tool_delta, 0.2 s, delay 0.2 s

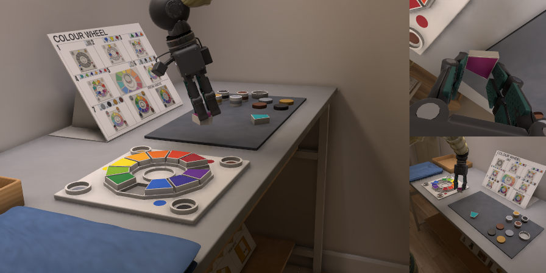R -6 245 1006, 30 95 6, -17 -1 99, 43. Camera 343, -1 30 95, 100 3 0

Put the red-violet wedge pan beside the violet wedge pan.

R511444493518499555490
